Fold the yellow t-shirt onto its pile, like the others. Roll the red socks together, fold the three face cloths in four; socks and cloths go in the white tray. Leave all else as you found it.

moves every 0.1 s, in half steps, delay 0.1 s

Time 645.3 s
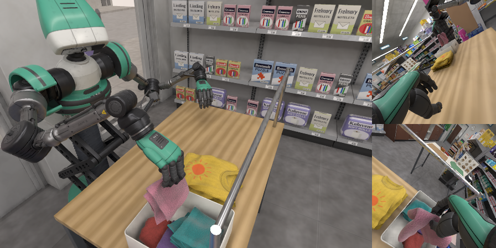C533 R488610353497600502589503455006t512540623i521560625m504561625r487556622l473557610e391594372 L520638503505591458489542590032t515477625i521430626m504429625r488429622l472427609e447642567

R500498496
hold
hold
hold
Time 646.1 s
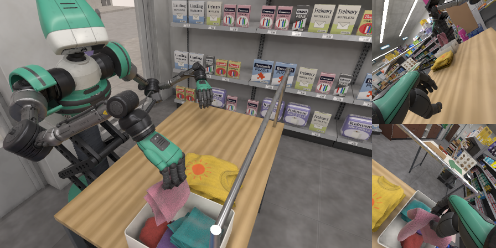C533 R489610352497600502588503453006t512540623i521560625m504561625r487556622l473557610e391594373 L520638503505591458489542590032t515477625i521430626m504429625r488429622l472427609e447642567

R500504500498500503500
R502508501497500505500
R502516504493500507500
R504522505490500508500
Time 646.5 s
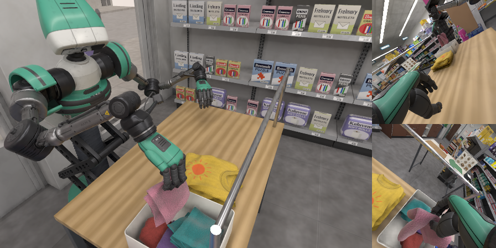C533 R489611352495600500588505453006t512540623i521560625m504561625r487556622l473557610e392594373 L520638503505591458489542590032t515477625i521430626m504429625r488429622l472427609e447642567

R505528503489500510500
R505530503491500511500
R506530502491500511500
R506528502492500509500
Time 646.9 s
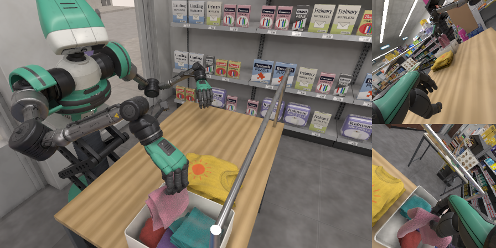C533 R490617352488599493588508453006t512540623i521560625m504561625r487556622l473557610e394595374 L520638503505591458489542590032t515477625i521430626m504429625r488429622l472427609e447642567

R506526502493500507500
R504524500496498507500
R506522499498498506500
R507522497500500504500
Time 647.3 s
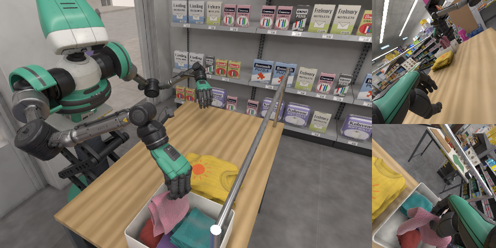C533 R491622352483598489588510453006t512539623i521560625m504561625r487556622l473557610e396596376 L520638503505591458489542590032t515477625i521430626m504429625r488429622l472427609e447642567

R508520498
R509518497499500502500
R510514495
R512512493
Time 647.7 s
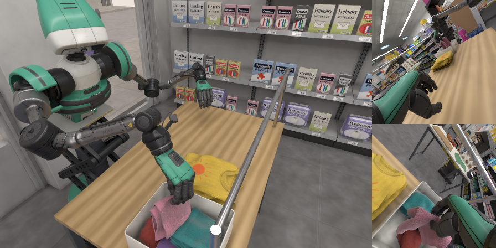C533 R493627352481597489588512453006t512539623i521560625m504561625r487556622l473557610e398597377 L520638503505591458489542590032t515477625i521430626m504429625r488429622l472427609e447642567

R515510491
R518508490501498498500
R521506490502498497500
R520506487502498497500
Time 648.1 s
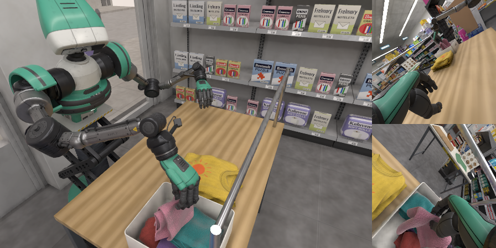C533 R496629350481598489588512454006t512539623i521560625m504561625r487556622l473557610e401596380 L520638503505591458489542590032t515477625i521430626m504429625r488429622l472427609e447642567

R522508488502496497500
R522508488502496497500
R521512490502496494500
R522514488500498493500
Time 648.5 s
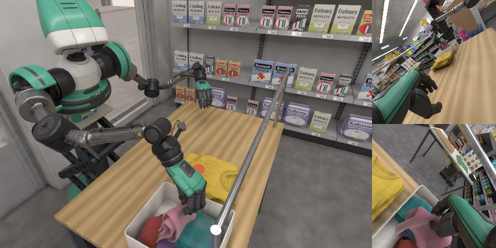C533 R501631347484598491589511456006t512539623i521560625m504561625r487556622l473557610e406595383 L520638503505591458489542590032t515477625i521430626m504429625r488429622l472427609e447642567

R521518485501498491500
R523520486500496488500
R520522487501496487500
R518520488500496488500
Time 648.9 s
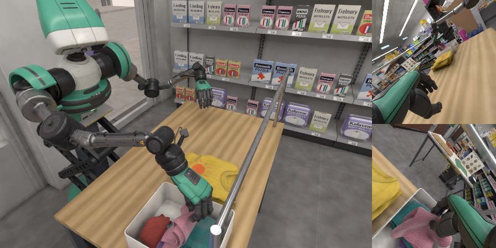C533 R505635345490599491591505459006t512540623i521560625m504561625r487556622l473557610e408595385 L520638503505591458489542590032t515477625i521430626m504429625r488429622l472427609e447642567

R514512493501496491500
R510508495500498493500
hold
hold
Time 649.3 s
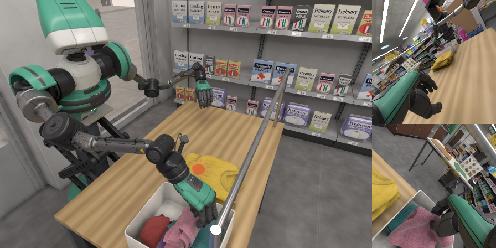C533 R508637343496600492592500461006t512540622i521560625m504562625r487556622l473557610e409596387 L520638503505591458489542590032t515477625i521430626m504429625r488429622l472427609e447642567

hold
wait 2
R503502499501500498500
R504504498501498498500
R507508497502498497500
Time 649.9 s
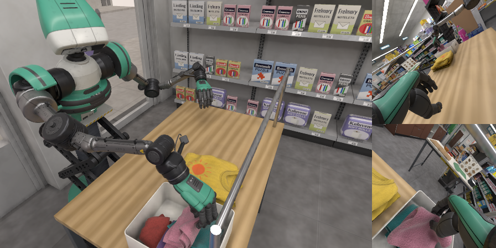C533 R508638343497600492592500460006t512540622i521560625m504562625r487556622l473557610e409597387 L520638503505591458489542590032t515477625i521430626m504429625r488429622l472427609e447642567

R508510495502498497500
R510514495502496494500
R512514493503496492500
R510514492503498492500
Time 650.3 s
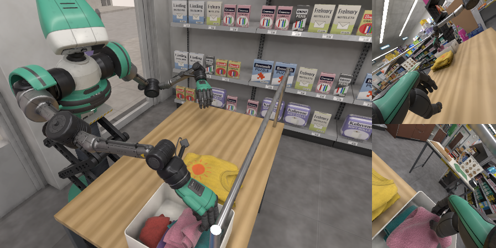C533 R510640342499600493593498462006t512540622i521560625m504562625r487556622l473557610e411596389 L520638503505591458489542590032t515477625i521430626m504429625r488429622l472427609e447642567

R509514494502498494500
R508514495502498494500
R505514496502498494500
R504514498502498494500
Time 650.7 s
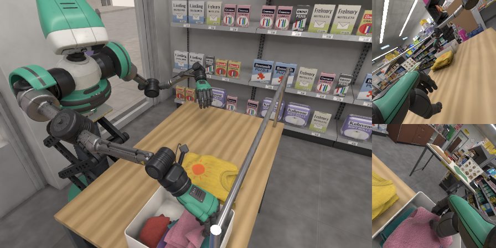C533 R512643341504600495593494464006t513540622i521560626m504562625r487556622l473557610e413595391 L520638503505591458489542590032t515477625i521430626m504429625r488429622l472427609e447642567

R502514497503498495500
R501510498502498497500
R503506499
hold
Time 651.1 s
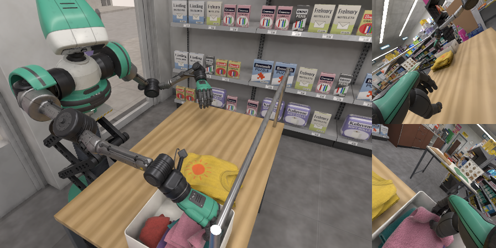C533 R513646341507600497593492465005t513540622i521560626m504562625r487556622l473557610e414596392 L520638503505591458489542590032t515477625i521430626m504429625r488429622l472427609e447642567

R502500501501500498500
hold
hold
hold
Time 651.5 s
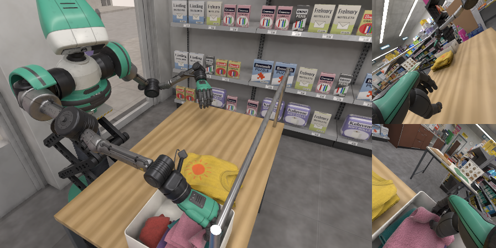C533 R513647341508600497593491465005t513540622i521560626m504562625r487556622l473557610e415595393 L520638503505591458489542590032t515477625i521430626m504429625r488429622l472427609e447642567

R501498498498500499500t504511496
R501500498498502496500t504511497
R498500499497502493500t503506499i500494498m500497499r500501499l500502500
R496502500497502491500t503497501i500499499m500499500r500505499l500505500
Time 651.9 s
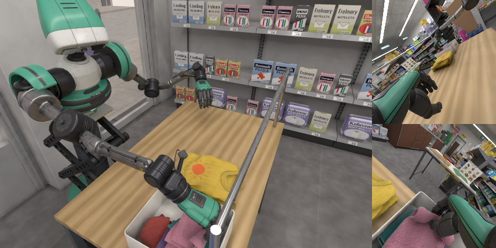C533 R513647340510599496593490465006t513540623i521561626m504562625r487556622l473557610e414596392 L520638503505591458489542590032t515477625i521430626m504429625r488429622l472427609e447642567

R498500499496502488500t502490502i500503500m500502500r501508500l500506500
R500500500496502488500i500501500m501500500r501505500l500505500
R500498500494502487500t502489501i500504500m501504500r500506500l500507500e467520477
R499496502494502484500t501495500i500501500m500501500r500502500l500503500
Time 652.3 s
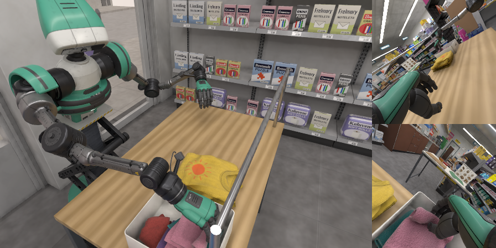C533 R513647340517598493591481464016t515531624i521563626m504563626r488563622l473564610e406604386 L520638503505591458489542590032t515477625i521430626m504429625r488429622l472427609e447642567

R497498501495502482500t500495500i500504500m500504500r500505500l500505500
R497498501493502481500t499500500i500502500m500501500r500502500l500502500
R500498500493502481500t500497500i500504500m500504500r500504500l500504500
R499498502492502483500t500499500i500502500m500502500r500501500l500502500
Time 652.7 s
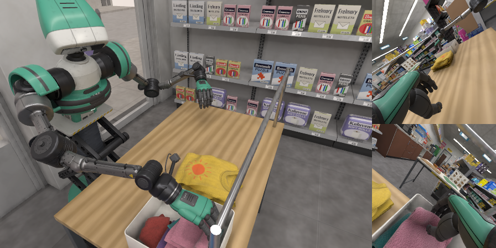C533 R514646340529595487588469464025t515527625i521567626m504566626r488567622l473569610e399609381 L520638503505591458489542590032t515477625i521430626m504429625r488429622l472427609e447641567

R499496502494502484500t500497500i500504500m500504500r500504500l500504500
R497496501494500487500t500499500i500501500m500502500r500501500l500502500
R498498499497500491500t500496500i500504500m500504500r500504500l500504500
R500498500497500493500
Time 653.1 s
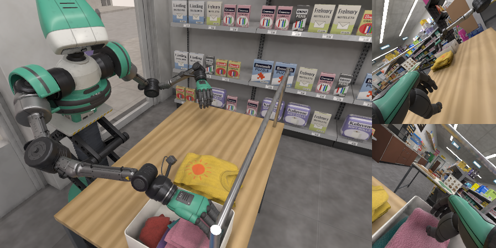C533 R514645340538591483584458465030t515524625i521570626m504570626r488570622l473572610e394613379 L520638503505591458489542590032t515477625i521430626m504429625r488429622l472427609e447642567

Ri500502500
hold
hold
hold
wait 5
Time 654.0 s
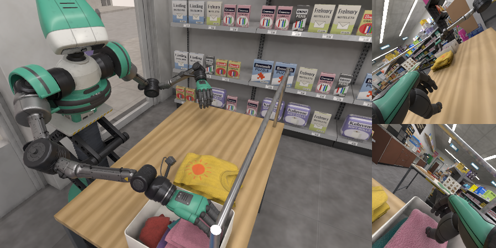C533 R514645340540590482583456465036t515521625i521572626m504573626r488573622l473575610e393614379 L520638503505591458489542590032t515477625i521430626m504429625r488429622l472427609e447641567

R497494501i500501500
R497488501502500501500t500499500m500501500r500501500l500501500
R494478501
R494472501501500503500t500499500i500501500r500501500
R493470503501500506500t500499500r500501500
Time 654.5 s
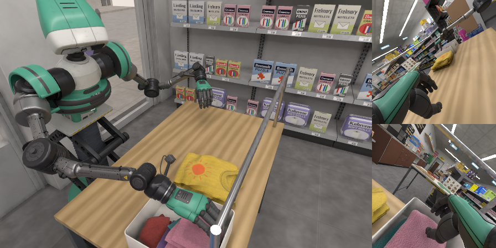C533 R514643340540590483583457465037t515521624i521573626m504573626r488574622l473576610e392613378 L520638503505591458489542590032t515477625i521430626m504429625r488429622l472427609e447641567

R494470506t500498500m500501500r500501500l499501500
R490472508502500504500
R487474509503500507500i500501500r500501500l500502500
R484474511505500508500r500501500
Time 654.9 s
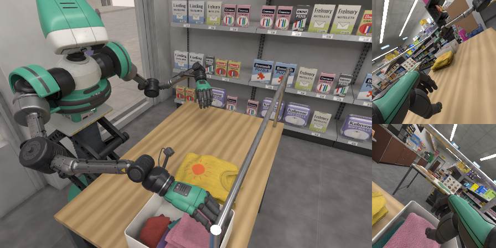C533 R512638341537591484584459464039t515519624i521574626m504574626r488575622l472576610e392611377 L520638503505591458489542590032t515477625i521430626m504429625r488429622l472427609e447641567

R479474515503500509500t500499500i500502500m500501500r500502500
R474474519505500510500r500501500
R473472523505500510500t500498500m500502500r500501500l500501500
R470472524504500512500e485482486
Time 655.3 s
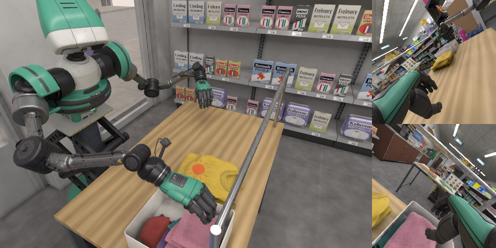C533 R508633344531594486586466463041t515519624i521576626m504575626r487576622l473578610e389609375 L520638503505591458489542590032t515477625i521430626m504429625r488429622l472427609e447641567

R469472525506500513500i500501500r500501500l500502500
R467474526506500513500r500501500
R468476527506500513500t501499500i500501500m500501500r500502500
R469476525506500513500
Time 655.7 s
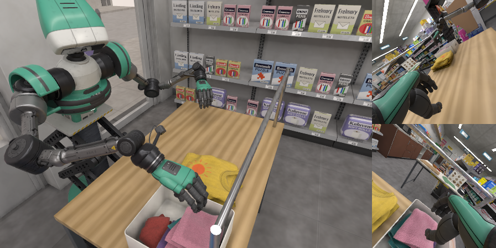C533 R502627349524597490589474462044t514517624i521576626m504576626r487577622l473579610e386606373 L520638503505591458489542590032t515477625i521430626m504429625r488429622l472427609e447642567

R471476527507500512500t500498500i500501500m500502500l499501500
R472480525505500510500t500499500
R474482521505500510500t500498500i500502500r500501500
R478486516503500509500t500499500
